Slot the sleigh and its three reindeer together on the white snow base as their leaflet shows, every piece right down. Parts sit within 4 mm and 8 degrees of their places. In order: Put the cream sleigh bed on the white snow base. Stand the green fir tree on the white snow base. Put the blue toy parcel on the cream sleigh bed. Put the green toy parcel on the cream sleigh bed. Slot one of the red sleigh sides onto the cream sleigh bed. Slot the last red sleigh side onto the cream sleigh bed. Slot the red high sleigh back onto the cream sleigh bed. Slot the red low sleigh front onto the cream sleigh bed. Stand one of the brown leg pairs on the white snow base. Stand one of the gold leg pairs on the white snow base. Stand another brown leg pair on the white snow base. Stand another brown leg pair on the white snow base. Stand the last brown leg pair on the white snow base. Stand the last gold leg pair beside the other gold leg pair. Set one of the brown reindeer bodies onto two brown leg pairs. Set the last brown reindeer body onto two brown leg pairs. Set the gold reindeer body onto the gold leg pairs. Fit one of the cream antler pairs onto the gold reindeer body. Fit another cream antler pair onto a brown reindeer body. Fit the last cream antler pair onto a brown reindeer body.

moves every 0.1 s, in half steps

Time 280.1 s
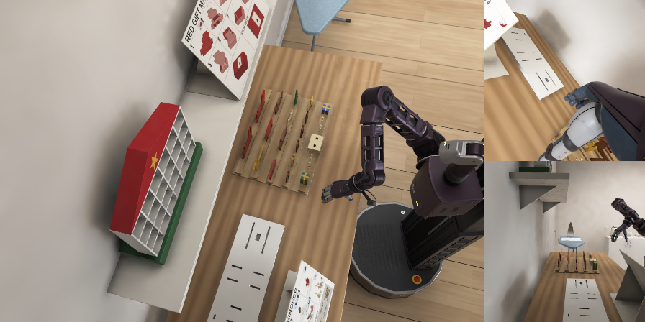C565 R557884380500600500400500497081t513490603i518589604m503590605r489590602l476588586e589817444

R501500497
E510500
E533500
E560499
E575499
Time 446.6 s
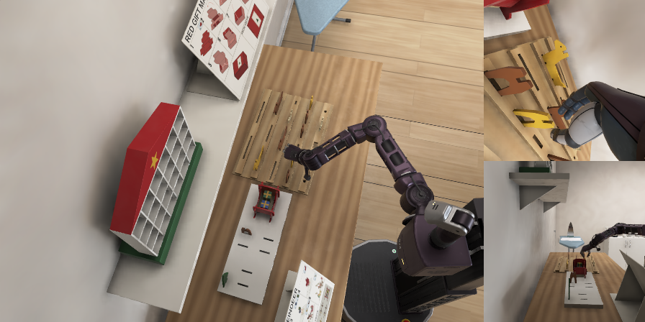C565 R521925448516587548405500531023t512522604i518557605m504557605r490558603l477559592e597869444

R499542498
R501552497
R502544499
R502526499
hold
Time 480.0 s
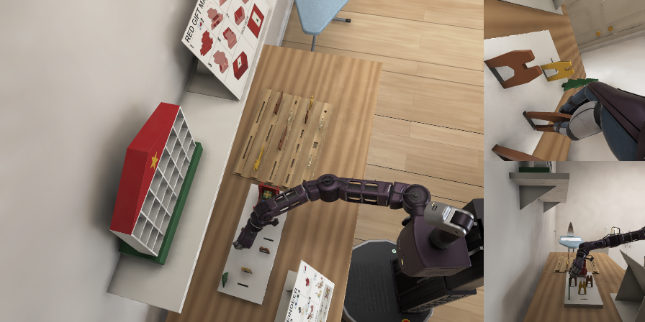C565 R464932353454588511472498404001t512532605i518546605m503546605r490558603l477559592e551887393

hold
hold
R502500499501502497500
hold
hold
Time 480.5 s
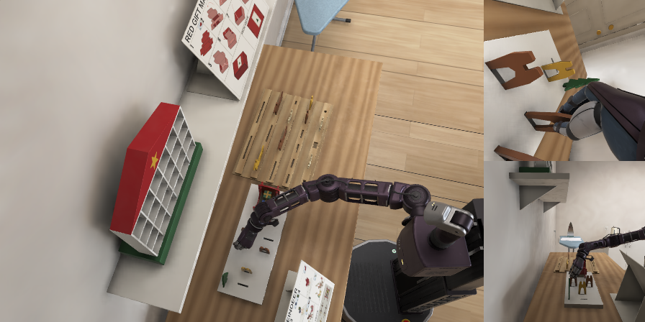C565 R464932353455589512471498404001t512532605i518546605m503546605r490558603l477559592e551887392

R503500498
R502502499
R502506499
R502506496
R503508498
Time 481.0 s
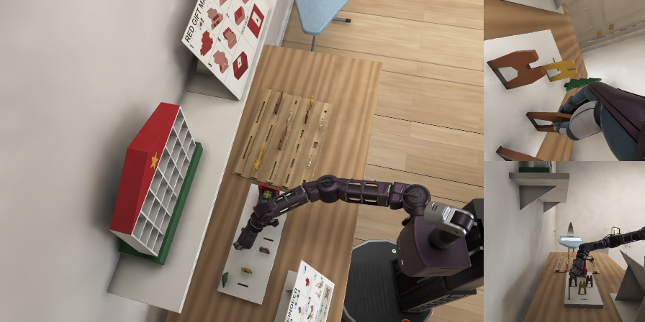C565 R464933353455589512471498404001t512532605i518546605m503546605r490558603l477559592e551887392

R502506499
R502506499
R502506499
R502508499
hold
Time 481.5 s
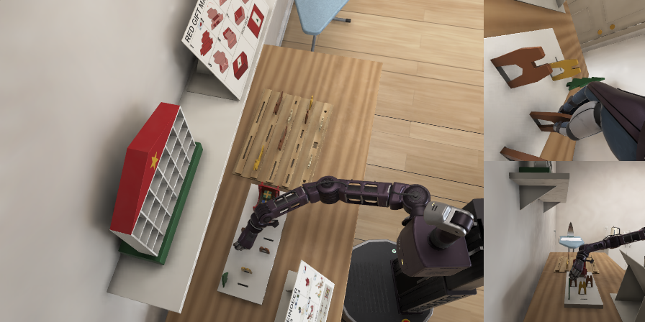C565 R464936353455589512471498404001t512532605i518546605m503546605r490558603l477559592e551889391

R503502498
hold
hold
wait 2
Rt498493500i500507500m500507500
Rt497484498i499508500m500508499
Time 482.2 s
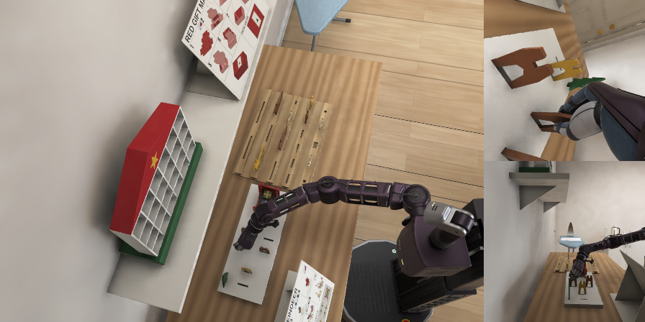C565 R464936353455589512471498404003t512531604i518547605m503547605r490558603l477559592e551889391

Ri499508500m501508499
Rt498488499i500509500m500510500
Rt499500501i501504500m500505501
Rt500504501m500502501
Rt500506501m500498501
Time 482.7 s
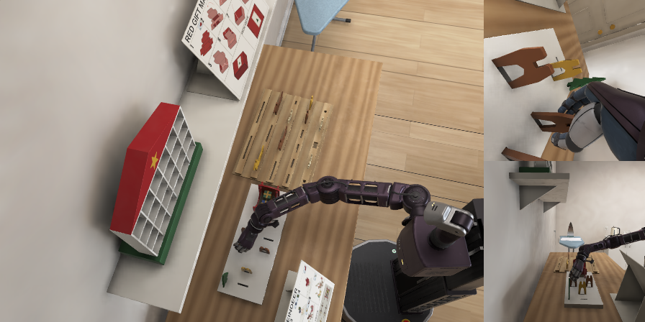C565 R464936353455589512471498404027t509519604i518557605m503558605r490558603l477559592e551889391

hold
Rm500499500
hold
hold
R502484499t504499500
R502468499
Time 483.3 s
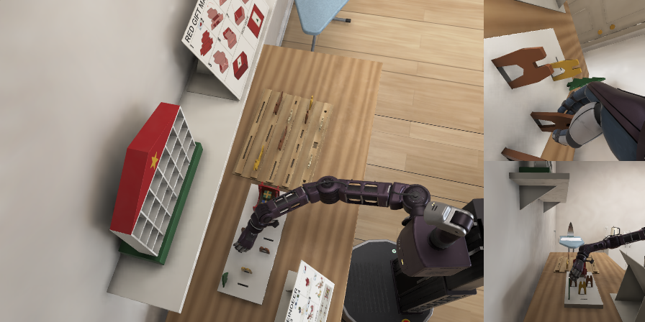C565 R464935353455589512471498404022t510522604i518557605m503557605r490558603l477559592e551888391

R502448499
R504432502t501500500
R512412518500506500500
R524406542499514498500e516450566
R539424572499524498500e533454591
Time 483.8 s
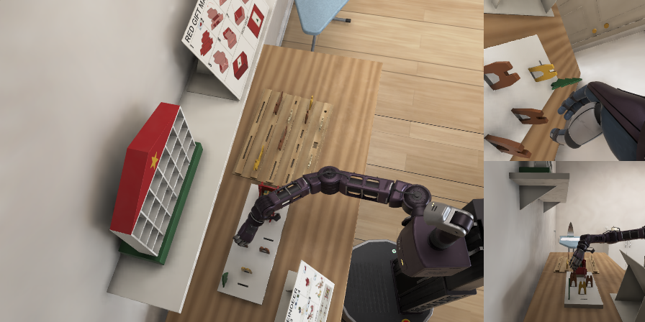C565 R466917358456589514467498406023t513522604i518557605m503557605r490558603l477559592e552880400

R551450596498530497500
R556476612498534494500
R558494613498534494500
R558504613498536494500
R559506615497536495500
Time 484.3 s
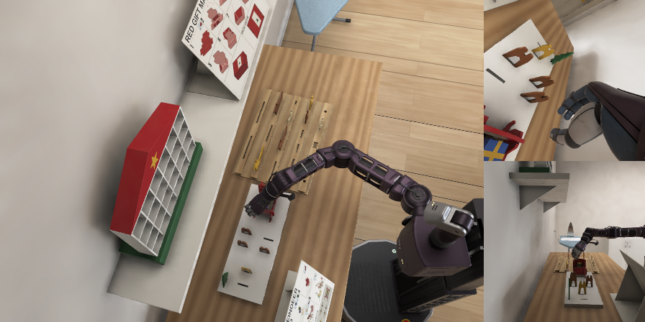C565 R480911385465590524441499419023t513522604i518557605m503557605r490558603l477559592e567875424

R559506615497536495500
R559506615497536495500
R559506615497536495500
R558506613498534497500
R559508615498534497500
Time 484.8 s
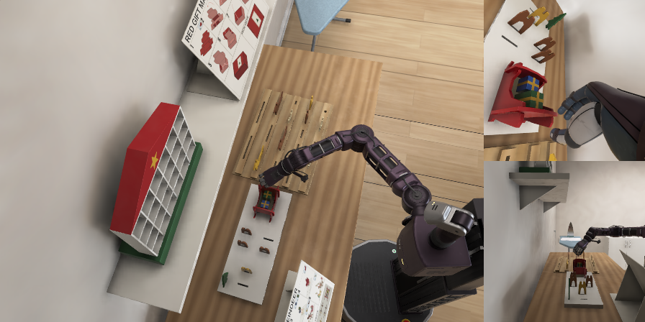C565 R495913415476592530419499442023t513522604i518557605m503557605r490558603l477559592e586875439

R559506615497536495500
R559506615495536496500
R556506614496536498500
R557506616496536498500
R557506616496536498500
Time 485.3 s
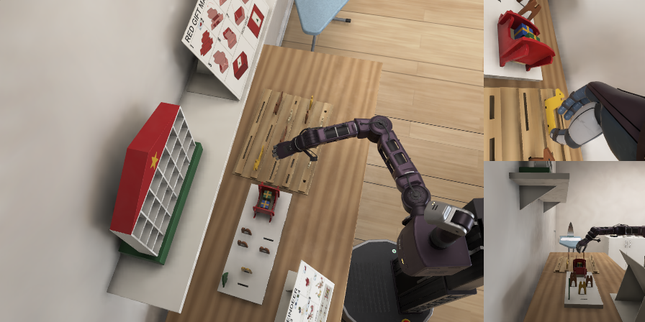C565 R510915446489594532405499470023t513522604i518557605m503557605r490558603l477559592e603872446

R558506618496536498500
R558506618496536498500
R558506613496536498500
R557506616497536499500
R556508614497536499500
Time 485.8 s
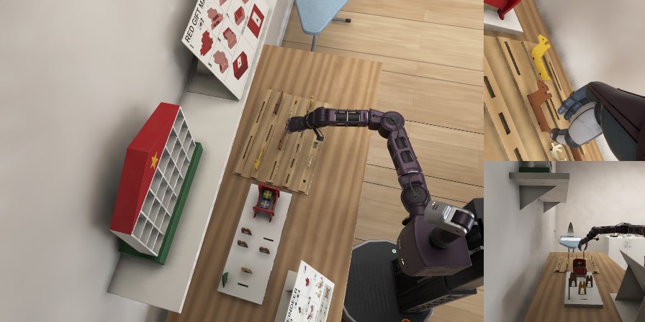C565 R526917476500595530400500501023t513522604i518557605m503557605r490558603l477559592e613869448

R556510614496536501500
R554516608496534501500
R548522596497530499500
R536530570500522500500
R523534545500514500500
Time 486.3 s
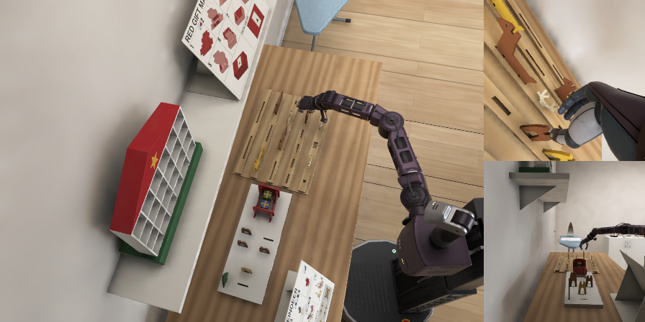C565 R539922502507597525404500529023t513522604i518557605m503557605r490558603l477559592e612870448

R511522519
R503508505502502499500
hold
hold
hold
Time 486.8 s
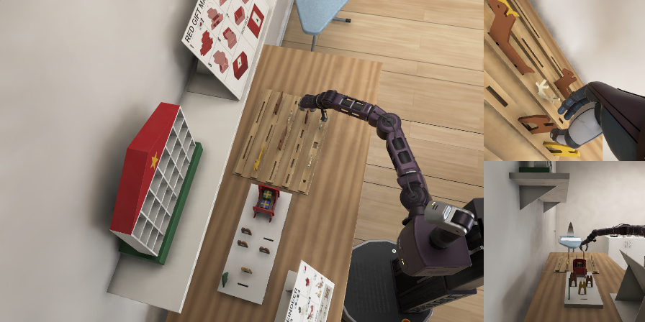C565 R540925505508596525405500531023t513522604i518557605m503557605r490558603l477559592e611871448

hold
R499500496
R498500494
R498500494
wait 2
R501520497
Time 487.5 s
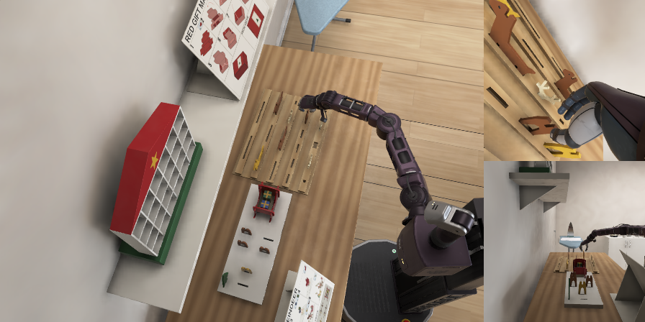C565 R539926504508596525405500531023t513522604i518557605m503557605r490558603l477559592e611871448

R501542497
R501552497
R501544497
R502526496
R502508496
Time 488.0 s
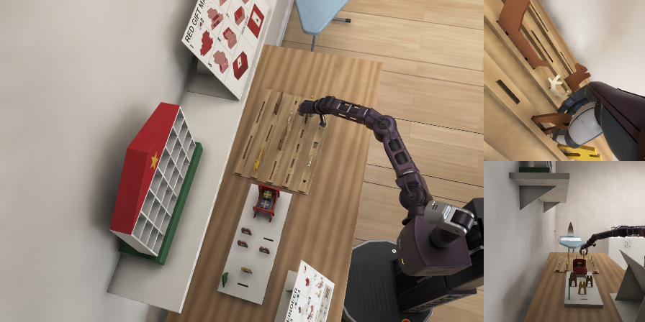C565 R539936504508597525405500531023t513522604i518557605m503557605r490558603l477559592e608875447

hold
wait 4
R501496497
hold
hold
hold
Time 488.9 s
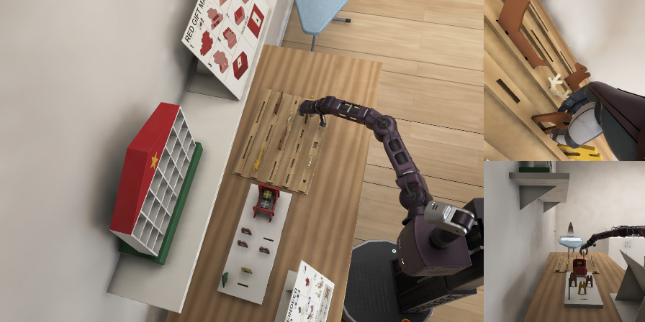C565 R540936504508596525405500531023t513522604i518557605m503557605r490558603l477559592e608875447

Rt501511500i500492500m500491501
hold
Ri500492500m500491500
Ri500494500m500495499
Rt500502500
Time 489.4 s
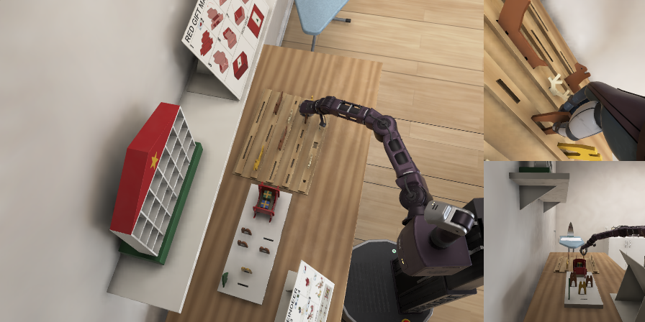C565 R540936504508596525405500531004t514531605i518548606m503547606r490558603l477559592e608875447

Rt499503499m500496498
Rt499506499i499496499m501495498
Rt499507498i499495498m501495497
Rt499510497i499494497m501495497
Rt499512496i499496498
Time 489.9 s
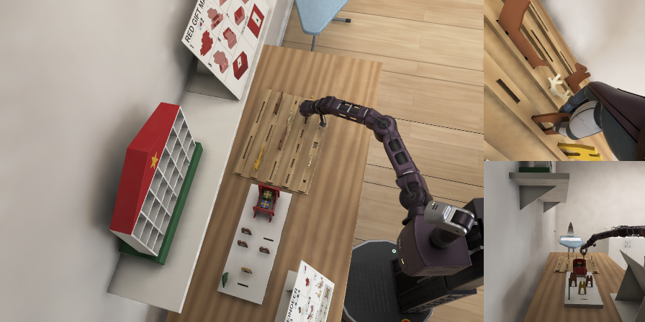C565 R540936504508596525405500531002t513531605i517546605m504545605r490558603l477559592e608875447

Rt499514495i499495498
hold
hold
R501488497
R501476497
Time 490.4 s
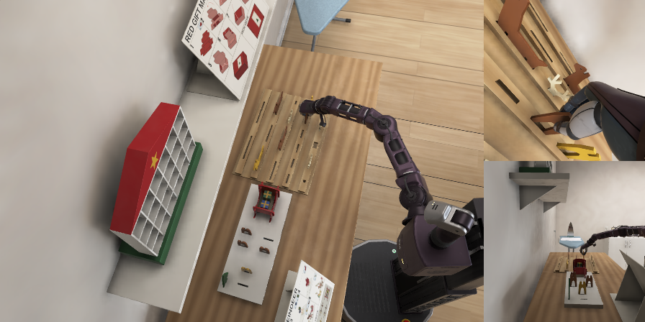C565 R540934505508596525405500531001t512532605i517547605m504546605r490558603l477559592e608875447

R501462497
R502454496
R501434494
R497414488
R489406462
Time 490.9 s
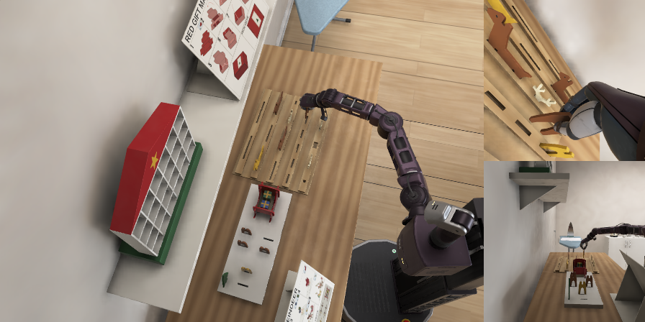C565 R539919503508596525405500531001t512532605i517547605m504546605r490558603l477559592e612870448

R479408434500498500500
R469428405500496500500
R462454388498494501500
R460476377500490500500
R458488374499486498500
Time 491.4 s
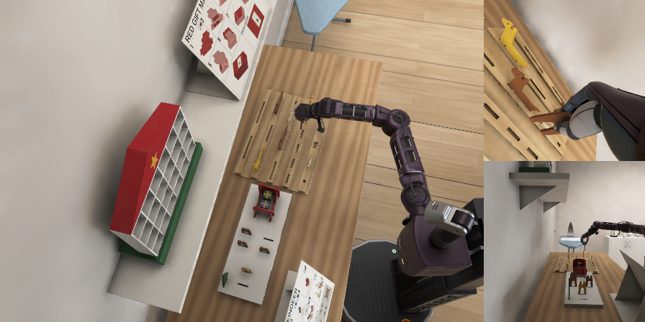C565 R531905478507596526403500526001t512532605i517547605m504546605r490558603l477559592e616867449

R458496374499482498500
R457498372497478499500
R458498371497474499500
R459498373498472501500
R461496374500470500500
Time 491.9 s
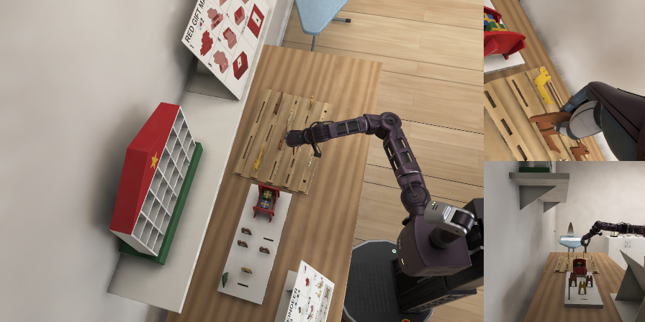C565 R520904446501596526400500505001t512532605i517547605m504546605r490558603l477559592e609869448

R459496373500466500500e446512488
R461496374499462498500e444508485
R461496374499460498500
R461498374500456500500
R461496374498452501500
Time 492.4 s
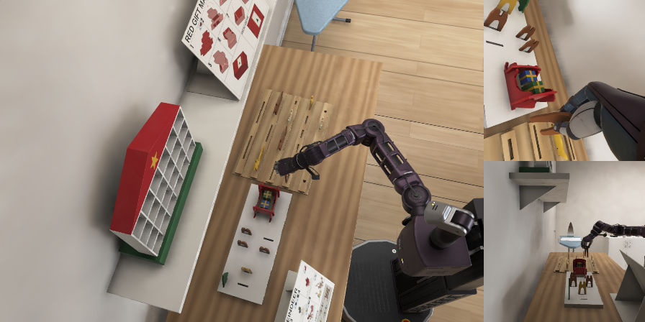C565 R509903414492596526404500470001t512532605i517547605m504546605r490558603l477559592e593873443

R462496376498448501500
R462496376500446500500
R463496378500442500500
R462496376500438500500
R461504379498436501500e428508440
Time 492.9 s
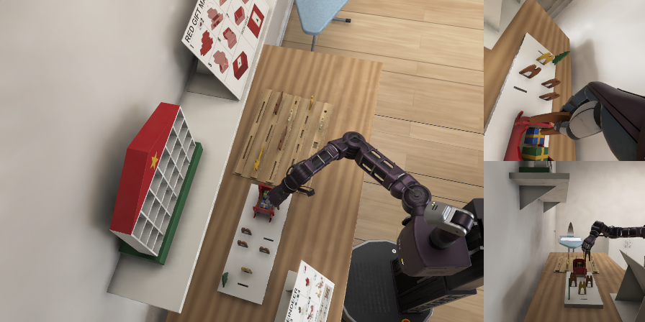C565 R499903383481596519431501427001t512533605i517547605m504546605r490558603l477559592e575876432

R461516379498434501500e432508435
R466540390498436501500
R472566405500444500500
R483588439501464502500
R493596468499482503500
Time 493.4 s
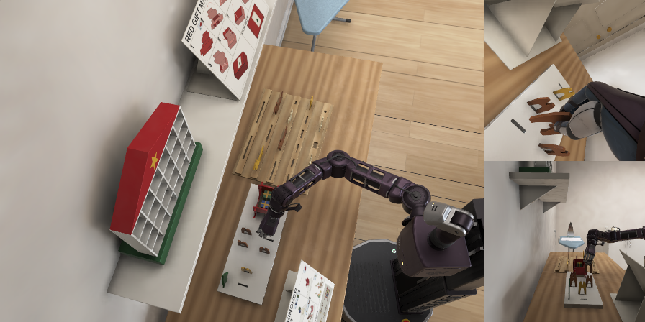C565 R491918360475597508470501405001t512533605i517547605m504546605r490558603l477559592e561882416

R500584490
R502562499500498500500
R502534499
hold
hold
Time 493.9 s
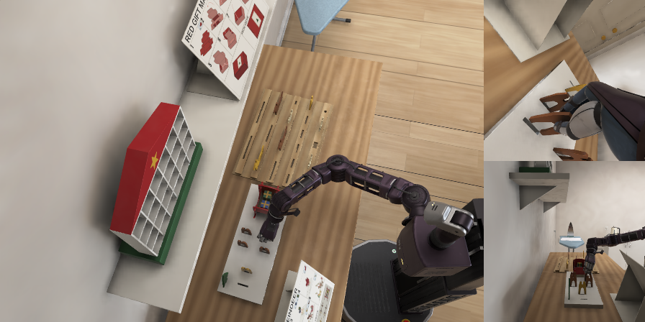C565 R491929359475597508472500404001t512533605i517547605m504546605r490558603l477559592e562889414

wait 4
R503498501
hold
hold
hold
R503508498498494501500
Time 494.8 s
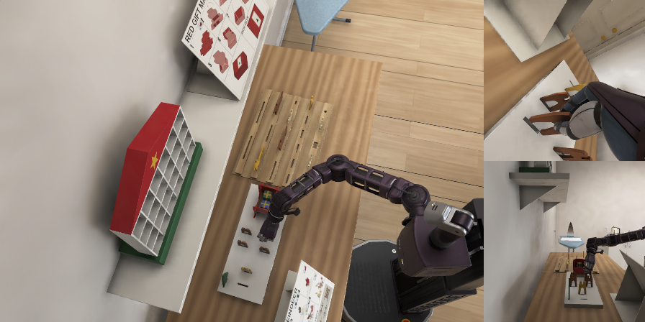C565 R491929360475597508471500404001t512533605i517547605m504546605r490558603l477559592e562889414

R505516497496490501500
R505512497496492501500
R503504498
hold
hold
R503500501
